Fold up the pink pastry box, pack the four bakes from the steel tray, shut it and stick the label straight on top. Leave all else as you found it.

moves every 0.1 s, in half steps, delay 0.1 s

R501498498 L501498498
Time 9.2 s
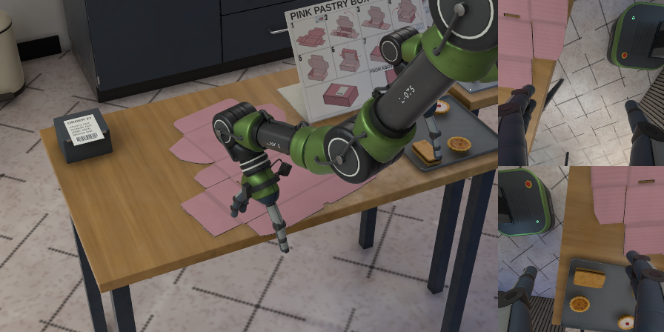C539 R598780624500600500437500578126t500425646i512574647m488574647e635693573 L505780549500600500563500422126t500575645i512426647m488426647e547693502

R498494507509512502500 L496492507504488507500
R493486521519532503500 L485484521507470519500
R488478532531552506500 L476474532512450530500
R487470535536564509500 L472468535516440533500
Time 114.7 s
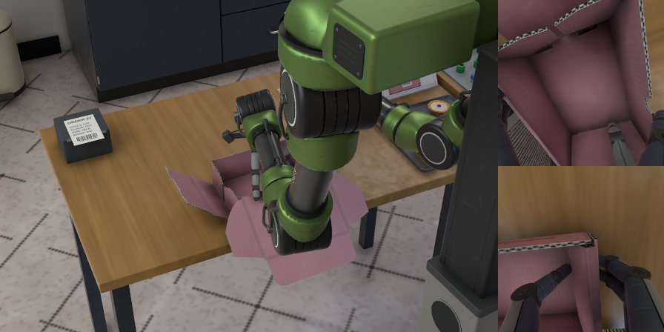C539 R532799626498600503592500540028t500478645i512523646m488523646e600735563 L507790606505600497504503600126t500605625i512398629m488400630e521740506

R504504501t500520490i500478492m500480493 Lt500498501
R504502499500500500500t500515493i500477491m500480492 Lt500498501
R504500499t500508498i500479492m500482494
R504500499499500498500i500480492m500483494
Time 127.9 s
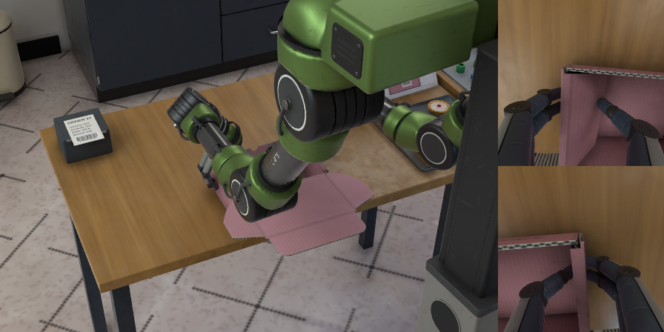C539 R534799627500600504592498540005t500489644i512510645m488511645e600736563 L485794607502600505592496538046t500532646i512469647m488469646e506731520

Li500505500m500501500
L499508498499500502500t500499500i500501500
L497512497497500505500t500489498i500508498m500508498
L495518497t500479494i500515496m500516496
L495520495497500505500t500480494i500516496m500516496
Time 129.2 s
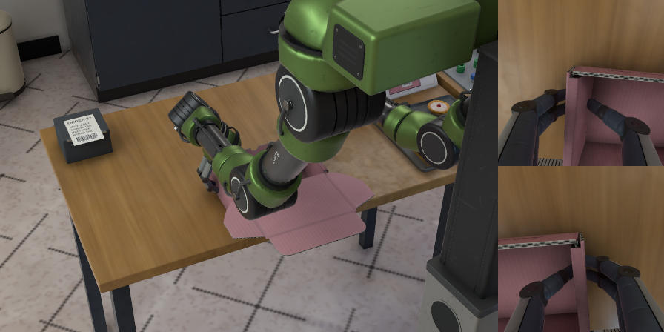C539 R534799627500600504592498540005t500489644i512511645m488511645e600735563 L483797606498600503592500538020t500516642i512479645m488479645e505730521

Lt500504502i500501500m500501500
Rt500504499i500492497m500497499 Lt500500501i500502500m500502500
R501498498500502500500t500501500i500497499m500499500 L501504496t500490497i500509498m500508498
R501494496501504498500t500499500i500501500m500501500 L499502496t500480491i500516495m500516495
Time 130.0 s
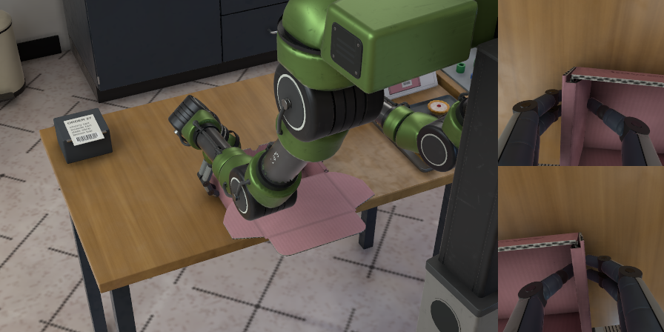C539 R534798627502600504593497537010t500487645i512513645m488514645e601736562 L483800606498600503592501538016t500514642i512481645m488481645e506730521

R500468494503504497500t500479500i500525500m500525500 L496498495501500502500
R501458496t500473501i500531500m500531500 L497498497t500487495i500513496m500513496
R501448496504502499500t500471501i500529501m500529501 L497498497t500486494
R501440496506502500500t500471500i500527500m500527500 Lt500485493i500514495
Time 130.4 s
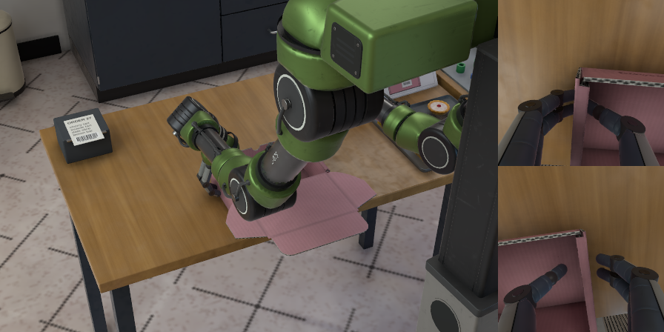C539 R534793626504600506594495535051t500467645i512535646m488535646e601737560 L482800606498600503592501538004t500509640i512488644m488488643e505731521

R500436494508502500500t500473500i500520501m500519501 L497498497t500484492m500514495
R502436491508500500500i500516500m500516500
R499440490508500500500
R496446485511502501500
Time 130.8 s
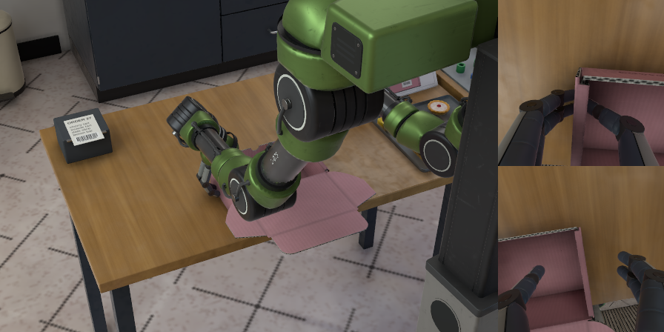C539 R534783626504599510594493534112t500434646i512564647m488563647e601737559 L481800605497600503592501538003t500509641i512488644m488488644e505731521

R487452475513504501500
R482456466516504498500
R477464461516502498500 L502498499500500500500
R480470464514502498500
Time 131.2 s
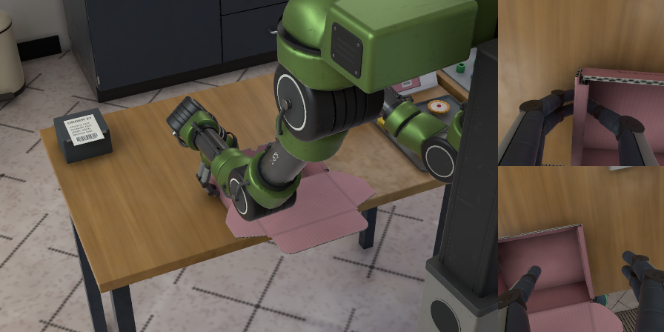C539 R532774622504599517594491532120t500431646i512568647m488568647e602739555 L481800605497600503592501538003t500509641i512488644m488488644e505731520

R485482475510502499500
hold
R499496496
hold
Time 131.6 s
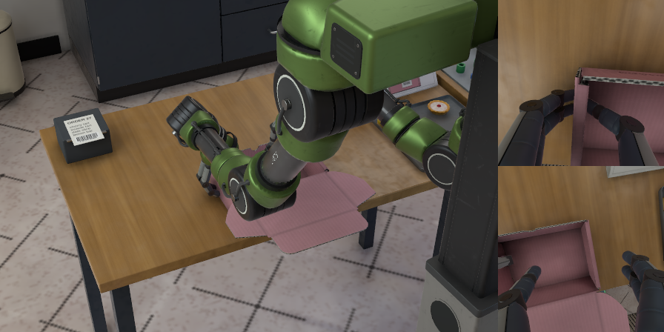C539 R529770618505597524595488530120t500431646i512568647m488568647e602739552 L481800605497600503592502538003t500509641i512488644m488488644e505730521

hold
hold
hold
R503498497
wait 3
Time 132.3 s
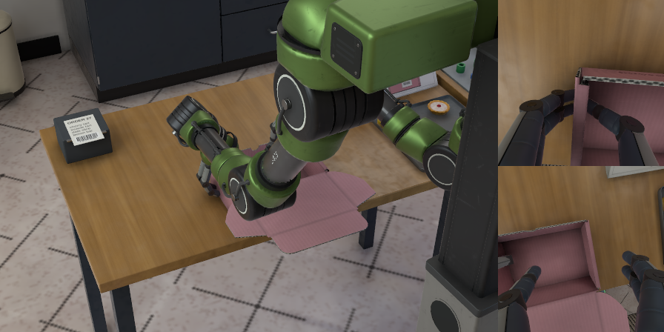C539 R529770618505597524595488530120t500431646i512568647m488568647e602739552 L481800606497600503592502538003t500509641i512488644m488488644e505730521

hold
L501496498
L501494498
L501492498
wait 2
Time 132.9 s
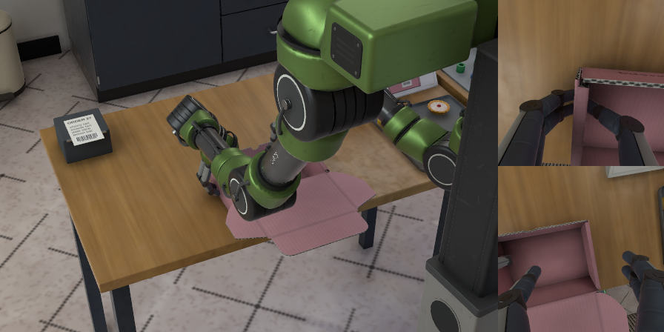C539 R529770618505597524595488530120t500431646i512568647m488568647e602740552 L482799605497600503592502538003t500509641i512488644m488488645e505731521

L499496498
hold
hold
L502498499
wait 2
Lt500483492i500515495m500515494
hold
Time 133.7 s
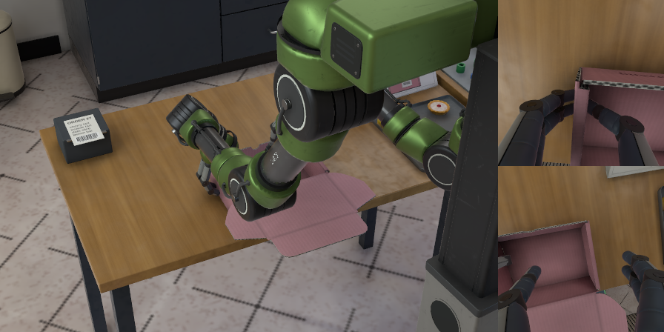C539 R529770618505597524595488530120t500431646i512568647m488568647e602739552 L481799606497600503592502538003t500509641i512488644m488488645e505731521

hold
L501496498t500482491i500516494m500516493
hold
hold
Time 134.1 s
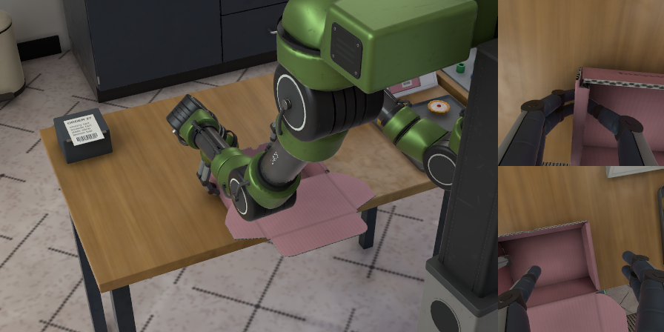C539 R529770618505597524595488530120t500431646i512568647m488568647e602739552 L481799606497600503592502538003t500509642i512488645m488488645e505731520

hold
R499498490502500499500
R497496480506500498500
R494496471510500497500
R492494465513500496500
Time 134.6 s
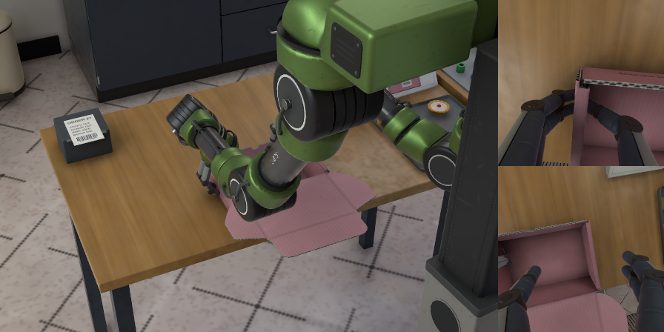C539 R529770617505597525595487530120t500431646i512568647m488568647e602740551 L481799606497600503592502538003t500509642i512488645m488488645e505731520

R491496461514500498500
R489494461514500498500
R489496460514500498500
R487496460514500498500
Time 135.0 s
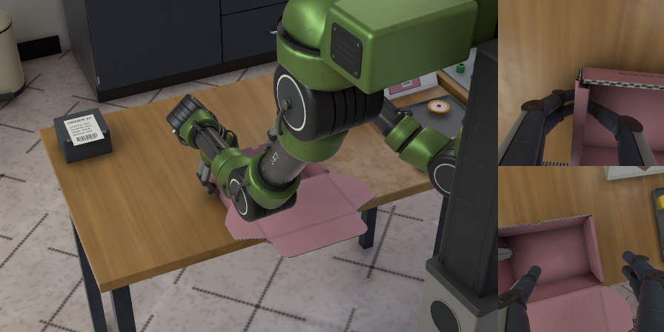C539 R527769611507594532594484529120t500431646i512568647m488568647e604741546 L481799605497600503592502538003t500509642i512488645m488488645e505731520

R482496459512500499500
R481496462510500499500
R475498463508500498500
R470500467
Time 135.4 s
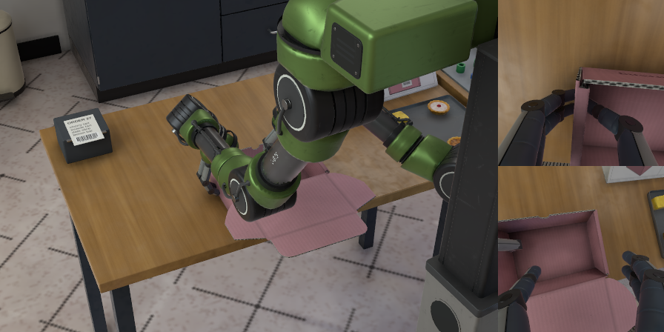C539 R524769605508592539594480527120t500431646i512568647m488568647e605742542 L481799605497600503592502538003t500509642i512488645m488488645e505731520

R457504466
R447510467
R437516468
R432520471
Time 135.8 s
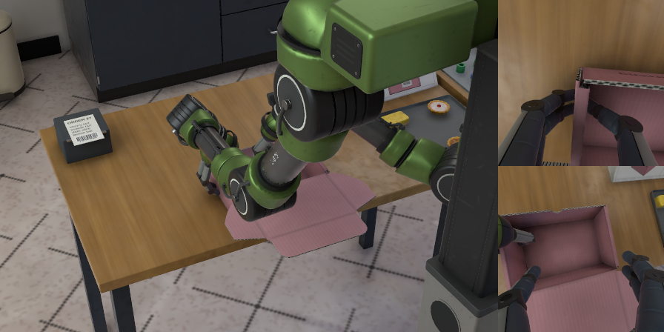C539 R518769599509591541594479527120t500431646i512568647m488568647e602741542 L481799605497600503592502538003t500509642i512488645m488488645e505731520

R441522475
R453522482 L502498499
R471522487501500502500
R483520492
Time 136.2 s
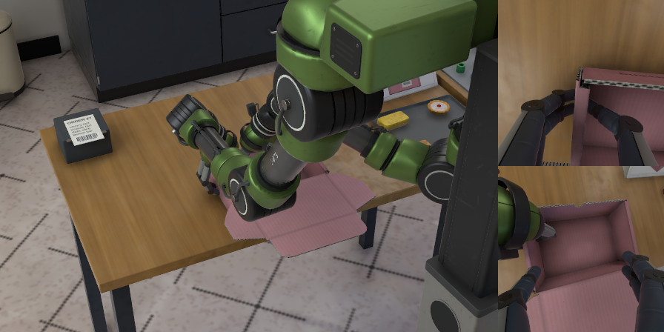C539 R507773595509591541594479527120t500431646i512568647m488568647e596739542 L481799606497600503592502538003t500509642i512488645m488488645e505731520

R495518495
R497514497
R499508498
hold
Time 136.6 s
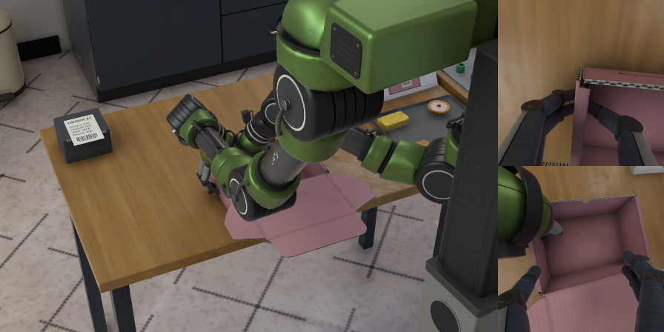C539 R505777594509591541594479527120t500431646i512568647m488568647e595739542 L481799606497600503592502538003t500509642i512488645m488488645e505731521

hold
hold
R504508499
R506516500
R508524500 Lt500484491i500514494m500514494
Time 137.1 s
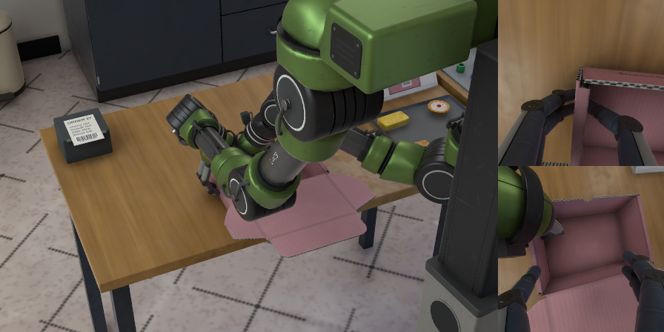C539 R504777594508591541594479527120t500431646i512568647m488568647e595739542 L481799606497600503592502538003t500509642i512488645m488488645e505731521

R511528501 Lt500484492
R515534502t500501500 Li500513494
R519540501 Li500513495m500513495
R521546500 Lt500485493
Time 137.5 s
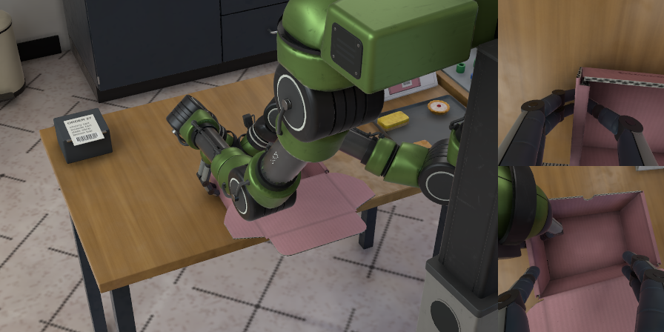C539 R505780594505591541595482527122t500429645i512568647m488568647e597740542 L481799606497600503592502538004t500509642i512488645m488488645e505730521

R521548500t500505502
R518546499t500508503 Lt500487493i500512495m500512495
R518544499t500511505 Lt500489494i500511495m500511495
Rt500513506 Lt500490495i500510496m500510496
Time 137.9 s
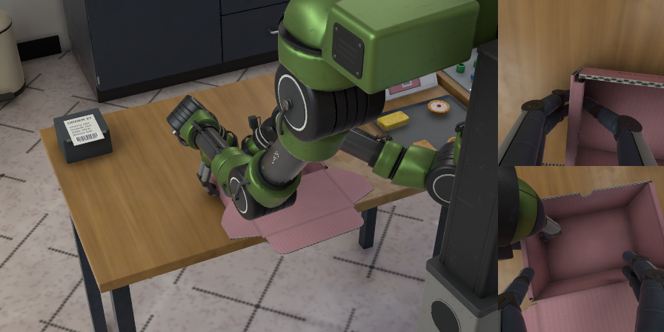C539 R506782595500591541596488526126t500423642i512568647m488568647e600741541 L481799606497600503592502538004t500509642i512488646m488487646e505730521

R516538498t500516506 Lt500491495i500509496m500509496
R512534497t500519507 Lt500492496i500508497
R509528495t500521507 Lm500508497
R502512493t500522508 Lt500490496m500509497
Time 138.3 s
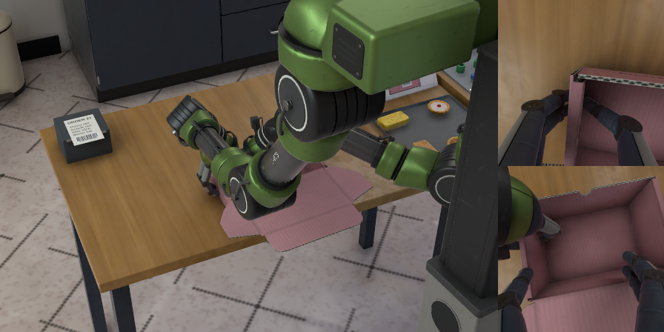C539 R506782595499592540596490527126t500422642i512568647m488568647e601741541 L481799606497600503592502538004t500509643i512488646m488487646e505730521

R496496493t500522507
R496482493t500520506
R503470497
R516462504 Lt500491496i500506498m500506498
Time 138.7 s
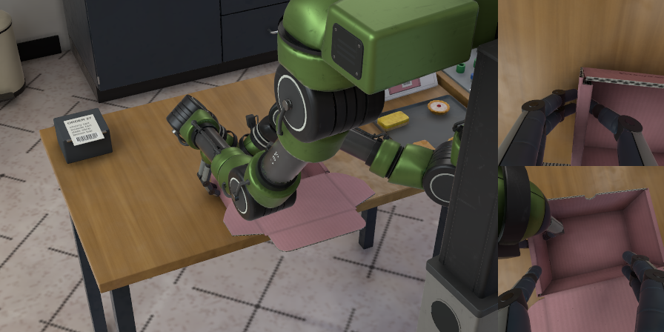C539 R505780594503592540595485527117t500434647i512568647m488568647e598740541 L482799606497600503592501538004t500510643i512488646m488489646e505730521

R522460506t500505501 Lt500492497m500503499
R518470505t500491497 Lt500493497
R511484503t500486496 Li500506498
Rt500487496 Lt500494497i500505498
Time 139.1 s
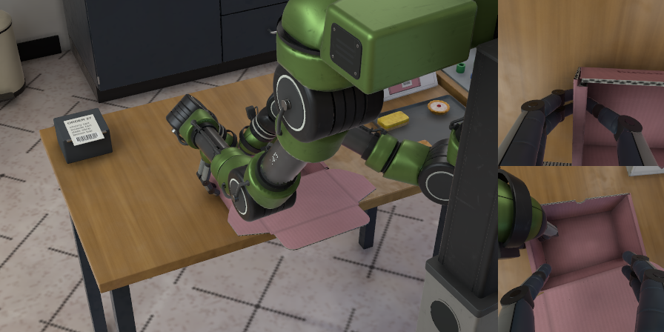C539 R507774595508591541594480527107t500444649i512568647m488568647e596740542 L481798606497600503592501538005t500510643i512487646m488488646e505731521

Lm500504498
hold
R506500500t500503500i500496500m500496500 Lt500495498i500503499m500503499
R535498513501504502500t500512500i500488500m500489500 Lt500498500i500501500m500501500
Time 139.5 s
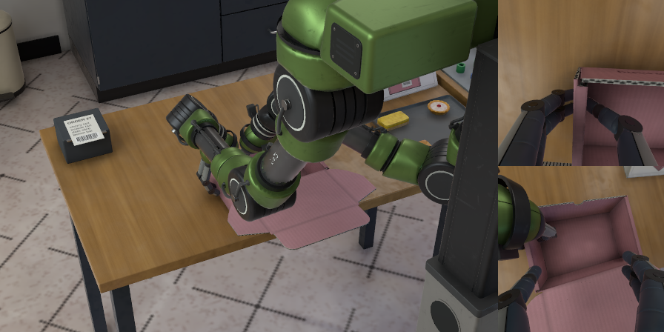C539 R508774595508591541594479527119t500432646i512568647m488568647e596740542 L481799606497600503592501538005t500510643i512487646m488488646e505730521

R568498529499506504500m500489500 L501496498t500501500i500499500m500499500
R602498544500508506500t500502500i500499500m500499500 Lt500502500i500498500m500498500
R621496553498510507500t500512501i500491501m500491501 L502492499t500503500i500497500m500497500
R638496561498510509500t500503500i500498500m500498500 L504490499t500504500i500496500m500496500
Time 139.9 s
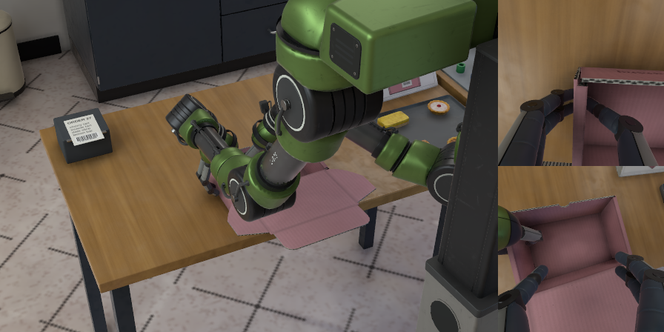C539 R516773599507591541595481524099t500442646i512558647m488559647e603742541 L481798606497600503592501538008t500512644i512486646m488487646e505731520

R646496567498512509500t500515500i500488500m500488500 L502484499t500515501i500488500m500487500
R654498569500512508500t500496499i500501499m500500499 L501468498t500517501i500486500m500485500
R657496570500514508500t500495499 L501450498t500514501i500488500
R659496570500514508500 L501432498
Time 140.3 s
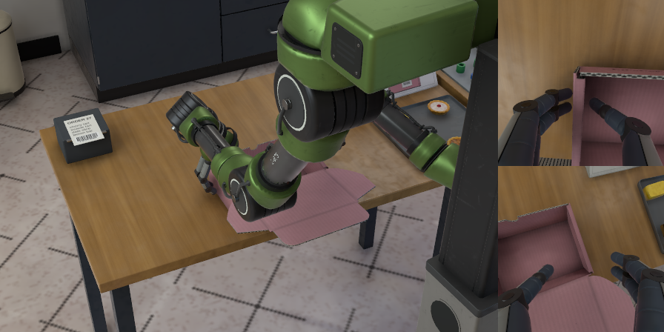C539 R540773611505592539597487518083t500451646i512551647m488551647e616744537 L481796606497600503592501538030t500524645i512476646m488477646e505731520

R659496572499514511500 L502422499m500497500
R654496569498514509500 L502422499t500502500
R647496567500512508500m500501500 L501428496498498501500
R636496562500512506500 L497440476500494500500
